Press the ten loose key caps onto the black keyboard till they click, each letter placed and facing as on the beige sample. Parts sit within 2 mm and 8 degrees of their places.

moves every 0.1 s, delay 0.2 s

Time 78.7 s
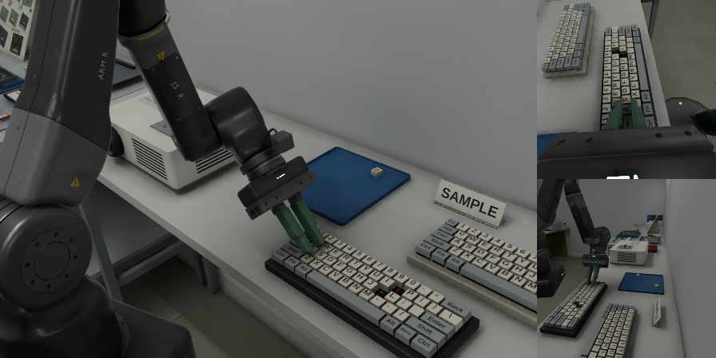C531 R505635415544574450425500434022e456505427

R499499499499500501500
R497497498498500502500
R495494496497500503500
R492496494497500504500
R491500493497500505500
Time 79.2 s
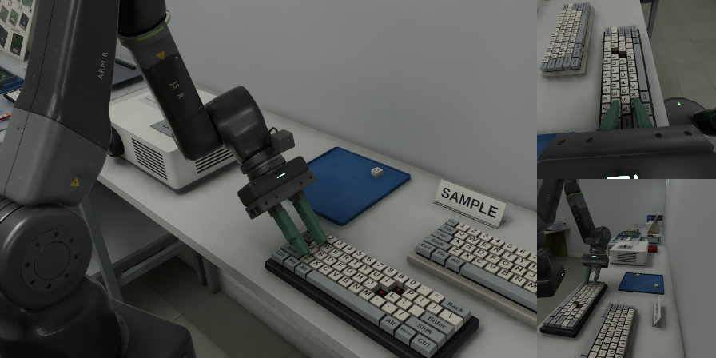C531 R504634414543574448425497434026e455504426

R494502495497500504500
R498504498
R500504500
R500504500
R500505500
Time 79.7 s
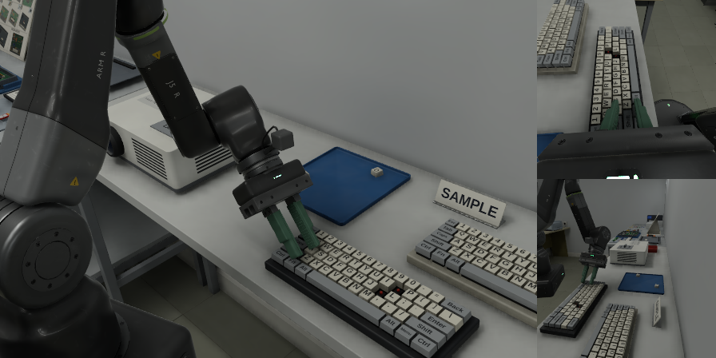C531 R502634412539574445425490434026e455505427

R500506500
R500507499
R500508499
R500508499
hold
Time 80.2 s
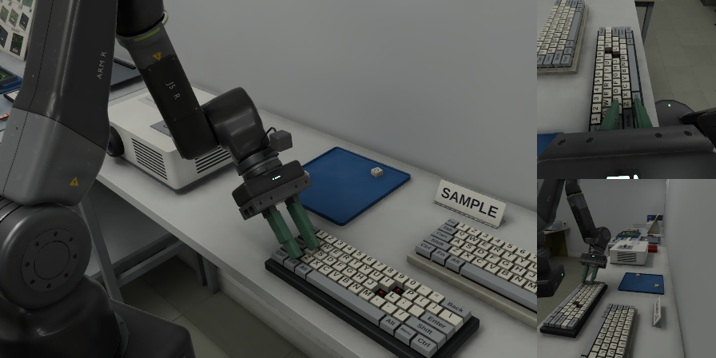C531 R502635412540573445425491434026e456506428

hold
R500501499502500501500
R500494500504500499500
R501488507504500498500
R501485516503500498500
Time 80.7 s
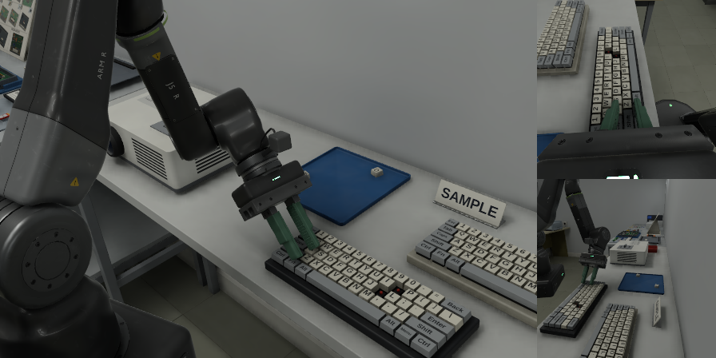C531 R502634412541574447425494434026e455504426

R502488532502500497500
R504491545501501496500
R505495552501503497500
R505498554502505498500
R505500555502506499500
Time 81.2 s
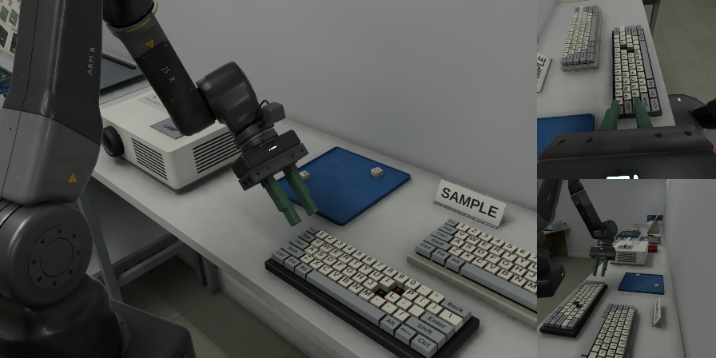C531 R503628432544574449424500436026e448504431

R505501554503507500500
R505504554504508501500
R506507553504509502500
R506510552504509503500
R505513548505508503500
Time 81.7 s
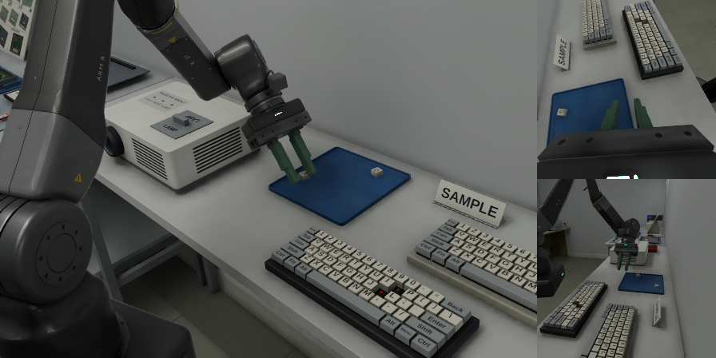C531 R505630462535577447415503447026e449515446

R503515535503506503500
R502515521501503503500
R501509510
hold
hold
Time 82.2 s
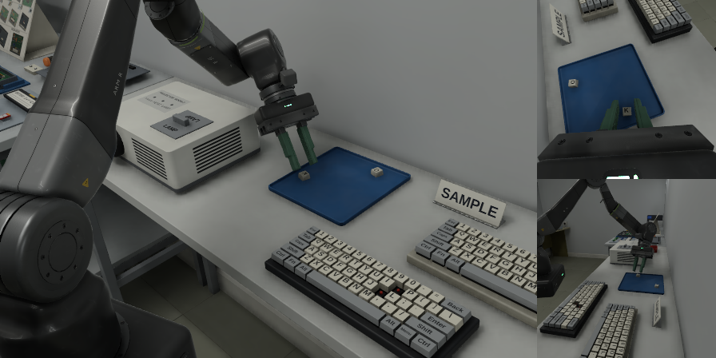C531 R506637479526581447410500456026e452527456

hold
R500500499500501500500
hold
R499502499
R499507499500502500500
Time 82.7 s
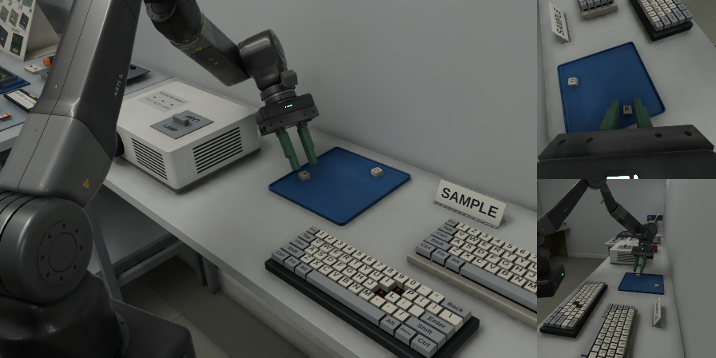C531 R506637479526581447410500456026e452527456

R499509499
R500507499
R499503499
hold
hold
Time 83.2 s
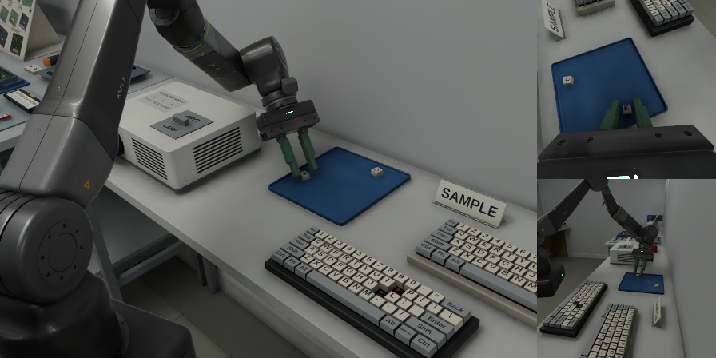C531 R506641479525581446409500458026e453529457

hold
hold
hold
R500499499
hold
R500499499
hold
hold
R500499499501500500474
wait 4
